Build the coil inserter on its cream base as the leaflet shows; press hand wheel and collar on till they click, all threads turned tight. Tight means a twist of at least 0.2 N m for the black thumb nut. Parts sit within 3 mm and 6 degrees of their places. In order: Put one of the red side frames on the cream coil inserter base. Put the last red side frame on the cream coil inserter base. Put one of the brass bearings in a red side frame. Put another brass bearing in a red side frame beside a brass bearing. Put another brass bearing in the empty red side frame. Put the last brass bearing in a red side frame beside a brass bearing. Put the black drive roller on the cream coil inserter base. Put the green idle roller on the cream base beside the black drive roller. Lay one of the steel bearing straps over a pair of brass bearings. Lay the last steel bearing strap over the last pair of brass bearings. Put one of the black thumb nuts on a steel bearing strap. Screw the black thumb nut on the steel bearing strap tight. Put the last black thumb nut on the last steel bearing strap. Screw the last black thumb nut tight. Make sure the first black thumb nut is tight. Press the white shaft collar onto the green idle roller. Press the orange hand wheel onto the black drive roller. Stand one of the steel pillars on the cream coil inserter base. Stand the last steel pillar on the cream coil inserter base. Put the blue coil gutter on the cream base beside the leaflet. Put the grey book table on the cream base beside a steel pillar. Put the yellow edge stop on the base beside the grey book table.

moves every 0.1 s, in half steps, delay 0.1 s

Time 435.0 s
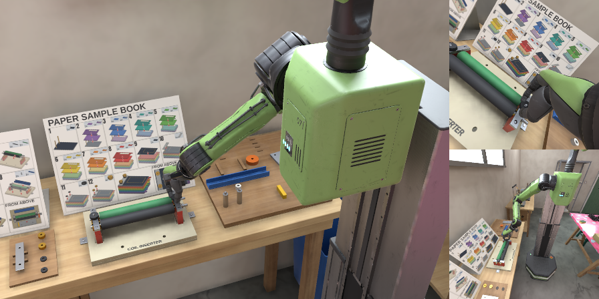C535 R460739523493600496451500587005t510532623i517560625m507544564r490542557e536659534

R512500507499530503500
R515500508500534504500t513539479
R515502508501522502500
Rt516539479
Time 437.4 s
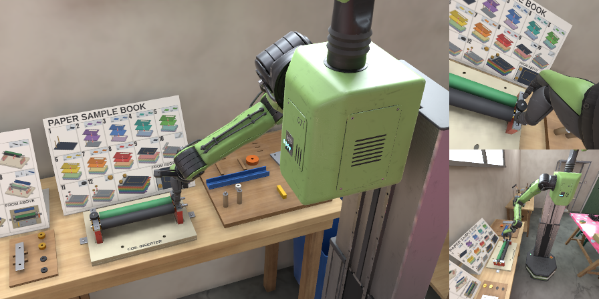C535 R461737524486599499484499599023t516520624i515573626m506544574r490540566e535665529

R457470485509470491500
R437488479508460485500
R427500477507454483500
R428506475506454484500
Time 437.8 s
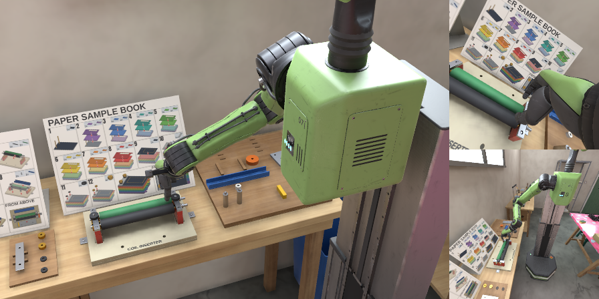C535 R454732522492600501466496594022t515521624i515573626m506544574r490540566e531665529

R430506474506452484500
R430506474508452485500
R427504473509452487500
R427500473510452489500
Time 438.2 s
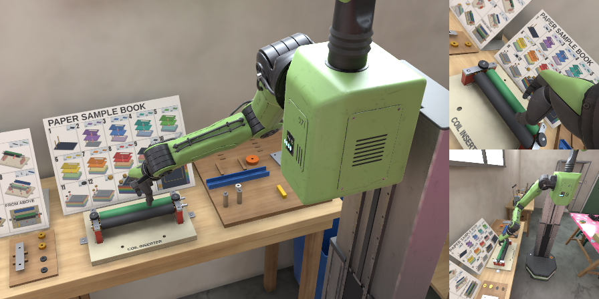C535 R438734516504600506433498574022t515521624i515573626m506544574r490540566e522671522

R426498471512450488500
R425494469513450489500
R424490467514450491500
R430488469514452493500
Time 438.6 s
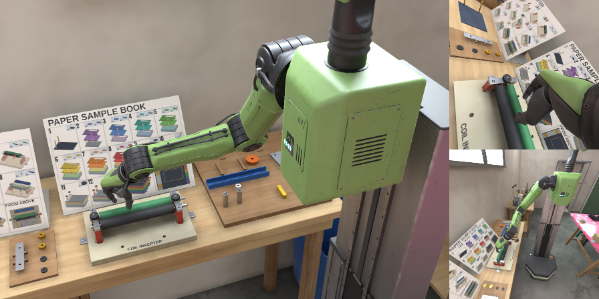C535 R422733510509598517412500547022t515521624i515573626m506544574r490540566e512676514

R433486472515456495500
R443486474514462498500
R454488478513468498500
R471492485508480498500
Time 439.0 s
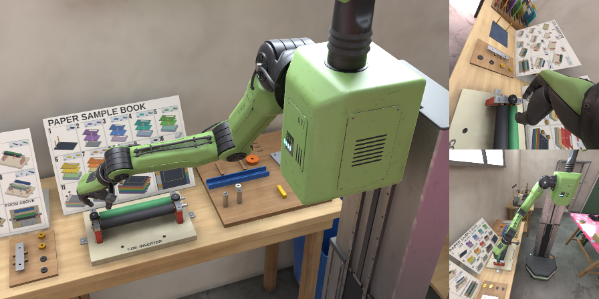C535 R409730505505596529402500519022t515521624i515573626m506544574r490540566e503677506

R486496494504490500500
hold
hold
hold
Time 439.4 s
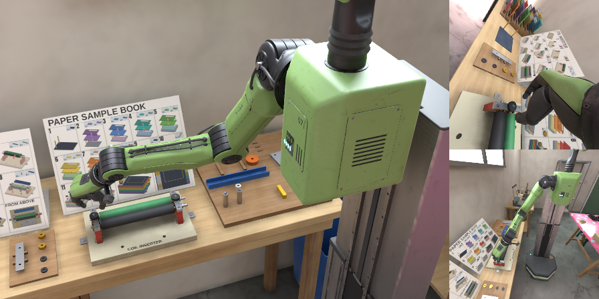C535 R406730504504595532401500511022t515521624i515573626m506544574r490540566e500678503

hold
hold
R501500502
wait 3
R497526499497500499500t500503499i500496499
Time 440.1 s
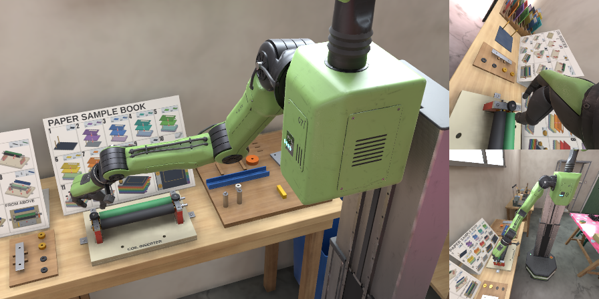C535 R406730504504595532401500512022t515521624i515573626m506544574r490540566e500678504

R495548498495498498500t501512498i502487497m500500498r500500498
R496548497t500503500i500495499m501500500r500501500
R499528498t501512497i501488497m500500498r500501498
R500514500498500501500t500495501i499507502m500500501r500500501
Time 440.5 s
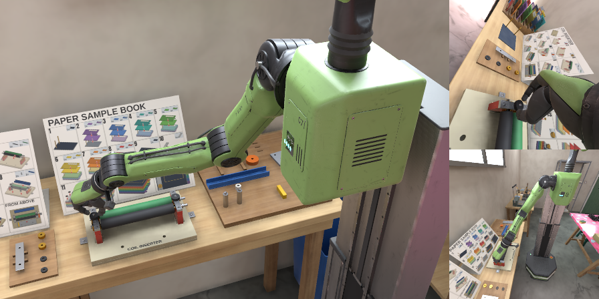C535 R405737504504595530401501511011t516528623i516564624m506544573r490540565e499678501

R502510499t499494501i499508502
Rt499493502i499508502m500500502
Rt500497501i500502500
hold
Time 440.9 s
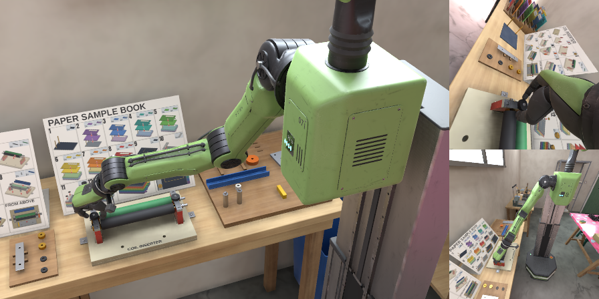C535 R405739504504596529401501511019t515524624i515571626m506544574r490540566e499679500

Ri500499499
Rt501505500i500495500
Rt501506500
Ri500496500
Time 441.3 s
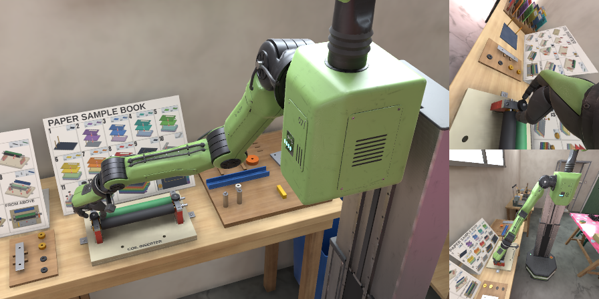C535 R405739504504596529401501511018t515524625i515570625m506544574r490540566e499679500

Rt500505500i500495500
Rt500505500i500495500
Rt500500499i500499500
Rt501515495i502484495m500500498r500500499
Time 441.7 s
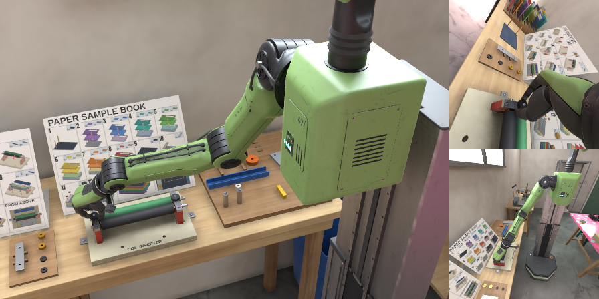C535 R405739504504596529401501511010t515529625i515565626m506544574r490540566e499679500

Rt503530487i505470486m500500497r500500497
R500500500498504501500t504532486i506468485m500500497
R501498502488520503500t502524491i504476490m500500497r500500497
R499498503479538508500t502528489i504472488m500500497r500500497
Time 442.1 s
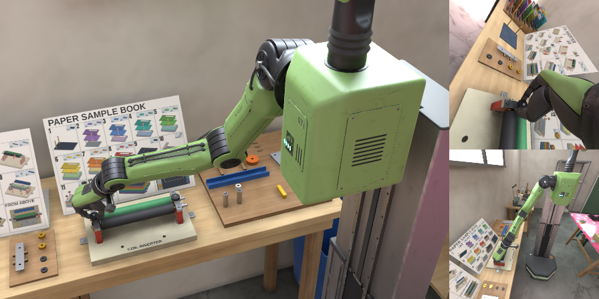C535 R405739504504596528401501512007t516531624i516563625m506544572r490540563e499679501

R500498504472550511500t503527489i504473488m500500497
R501498506471552514500t503523492i502477491m500500497r500500497
R503498505480536510500t505518494i502483494m500500497
Rt508522492i503479492m500500497r500501497
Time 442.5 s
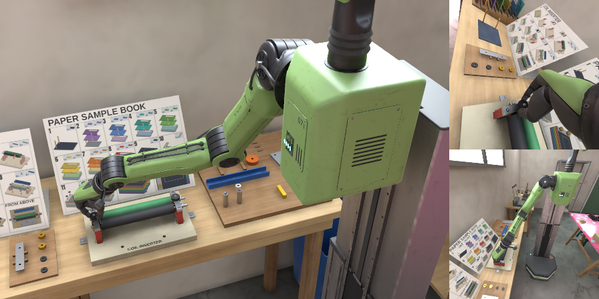C535 R405739504503600509409499542007t511531624i515563625m506544568r490540560e499678501

Rt510527490i504475490m500500497
Rt511531487i505472487m500500497r500501498
Rt512534484i506468484m500501498r500501499
R501498502498504501500t512539480i506463479r500501499
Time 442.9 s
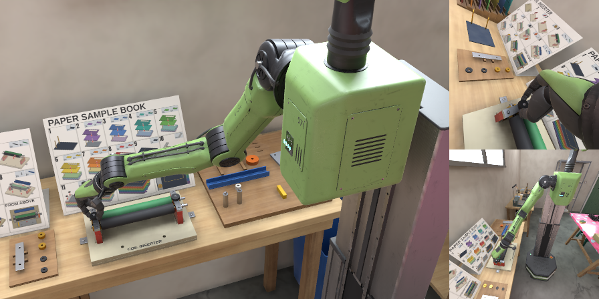C535 R405739504502600506412499548006t511532623i517563625m506544564r490541557e499678501

R502498504489520505500r500502499
R503498505482534509500t512539480i506464480
R503498505486526507500
R504498503495512503500t515539479
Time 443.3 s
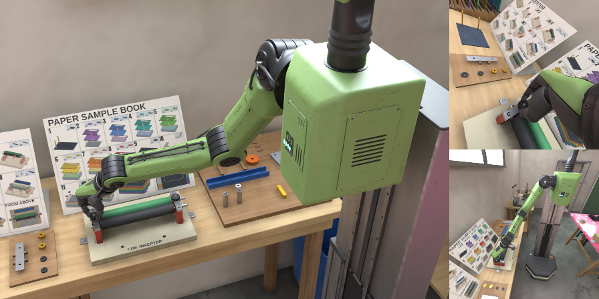C535 R405739504498600499419499558006t509532623i517562625m506545563r490543556e499678502

R504498503
Rt517539479
R502498504498504501500
R504498505490520507500
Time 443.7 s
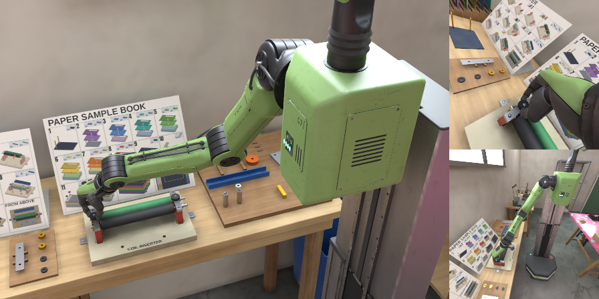C535 R405739504497600497421500562006t508533623i517562625m506545563r490544556e499678502

R505498506483532510500t518539479
R505498506486526509500
Rt519539479i506464480
R504498503498504501500
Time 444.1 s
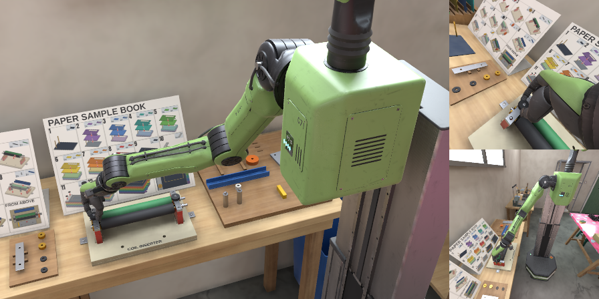C535 R405739504491599490431501572006t508533623i518562625m506545563r490544556e500678503

Rt521539478
hold
R504498503500504500500
R504498505493516503500
R505498506486526509500
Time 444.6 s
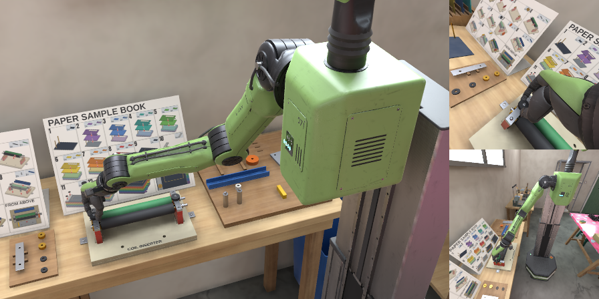C535 R405739504489599488433501574006t508533623i517562625m506545563r490544556e500678503

R505498506490522507500
hold
hold
Rt517531487i504471486
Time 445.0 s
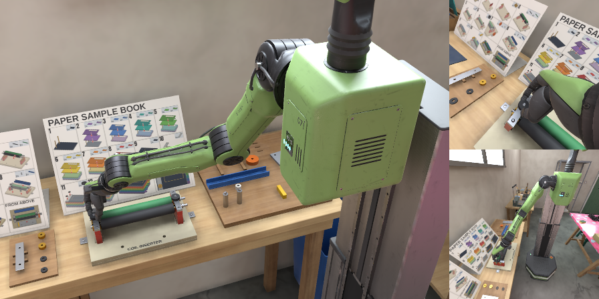C535 R405739504483597484441504581005t507533623i518562625m506545563r490544556e501678503

Rt507511498i500490497
Rt500499500i500501500
Rt501498500i500502500
R505500502500502500500t501497500i500503500
Rt501497500i500503500
Rt504492500i499508500m500499505r500498504
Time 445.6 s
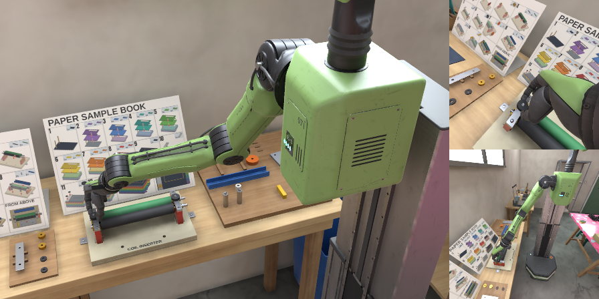C535 R405739505483597484442504582010t506530623i517565625m506545563r490544556e501678503

Rt506494501i498509500m500498507r500497506
Rt506496501i497509500m500498507r500497507
Rt505499501i498507500m500500506r500499506
R500498500i498505500
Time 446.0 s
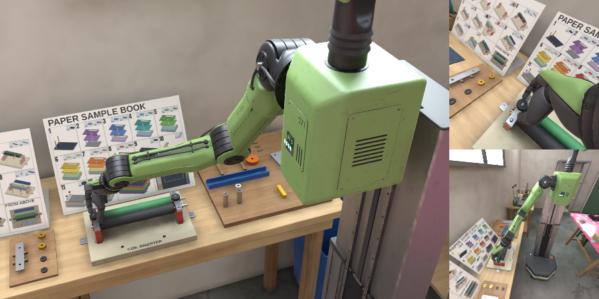C535 R406739505483597484443504582020t512523624i516573625m506543570r490541561e501678503

R502480504503500501500m500501503r500500502
R505460511509496500500i500499500r500500501
R521460534520484499500i501494500r500500501
R539476559530470497500i501493500
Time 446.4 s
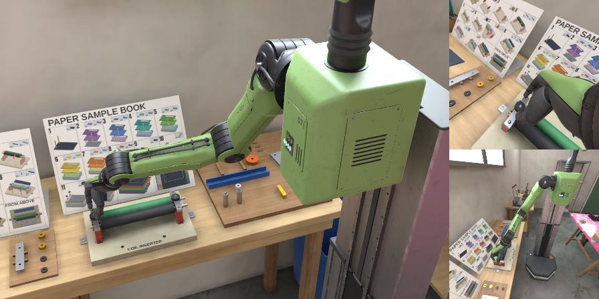C535 R406735506483598486442502581023t515523624i514578625m506544574r490540565e502677505

R549490570533460495500
R551498569535456494500
R548502559532454493500
R547502551531454492500
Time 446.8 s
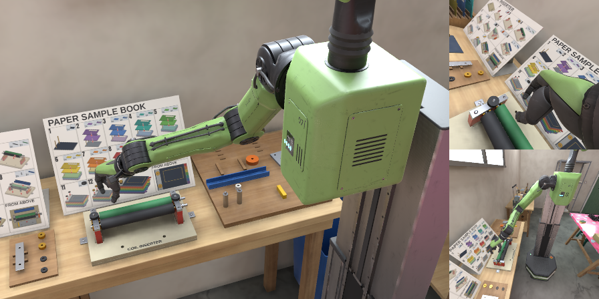C535 R415732519487599504423487563020t515523624i515571625m507544574r490540566e512672519

R547502542531454490500
R546502536530454488500
R545500529528452489500
R544500523525452488500
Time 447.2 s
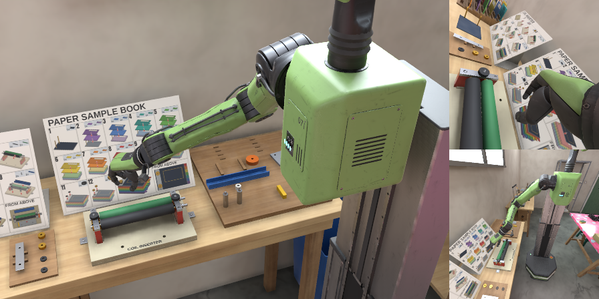C535 R425732530490597522406483530019t515523624i515571625m507544574r490540566e520662531

R545502516524450486500
R547502511524450486500
R548502503522450485500
R548504499517452485500
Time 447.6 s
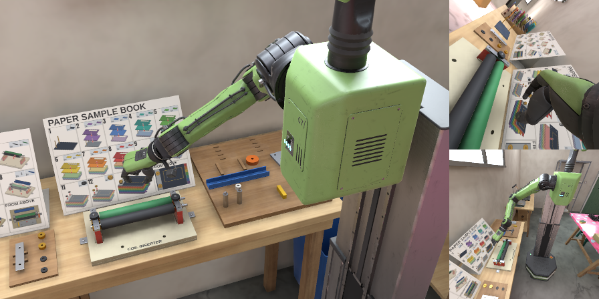C535 R434732534488593536401490492019t515523624i515571625m507544574r490540566e524651540

R547504495515454486500
R542502495514458487500
R537502493510466489500
R528502493506474490500
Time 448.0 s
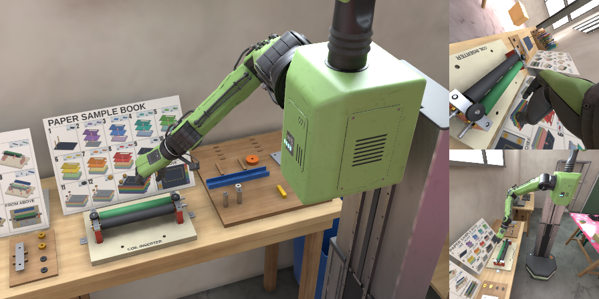C535 R443732534484589542408503460019t515523624i515571625m507544574r490540566e524641545

R518502496504486494500
hold
R500500500500500500500
hold
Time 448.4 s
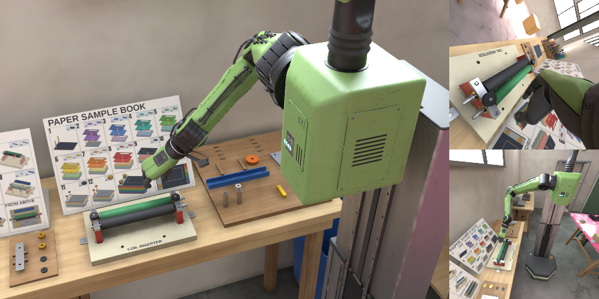C535 R447733533483588543414508449019t515523624i515571625m507544574r490540566e524637547

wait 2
B493500500
B482500500
R504498500 B469500500
B457500500
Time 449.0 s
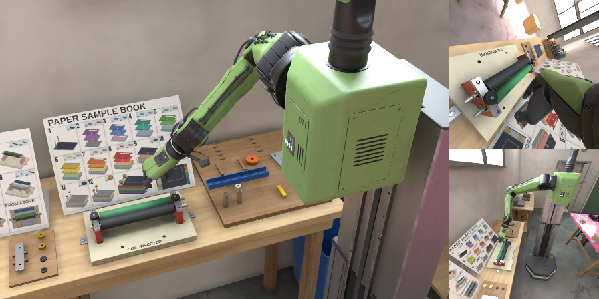C535 R448733533483588543414508449019t515523624i515571625m507544574r490540566e527637548

B447500500
B439500500
B435500500
B433500500
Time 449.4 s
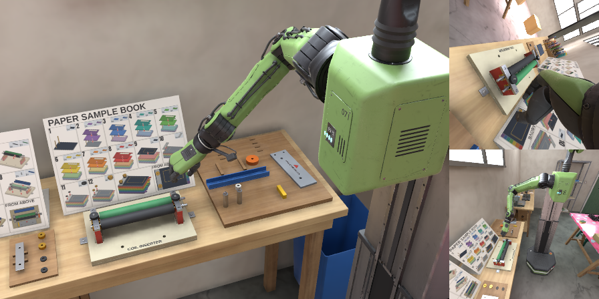C535 R469733540483589543414508449019t515523624i515571625m507544574r490540566e546637554

B434500500
B437500499
B444500499
R497500499 B453500500
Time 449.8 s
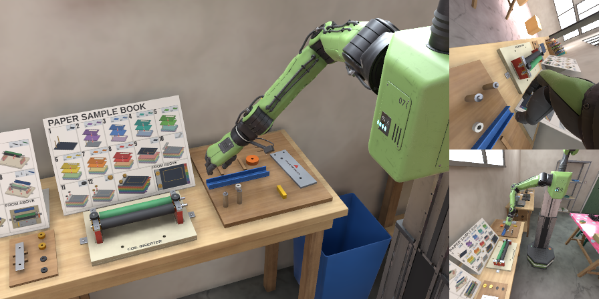C535 R495733549483589543414508449019t515523624i515571625m507544574r490540566e572637563

B464500500
B476500500
B489500500
hold
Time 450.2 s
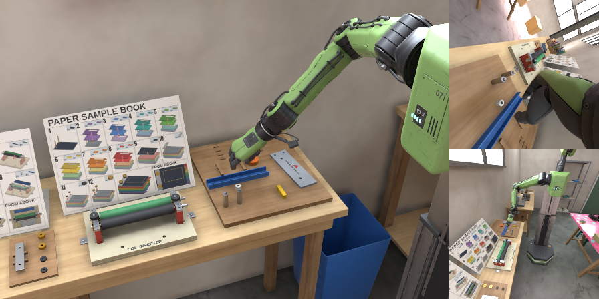C535 R511732554482588543414508449019t515523624i515571625m507544574r490540566e587637568

hold
hold
hold
hold
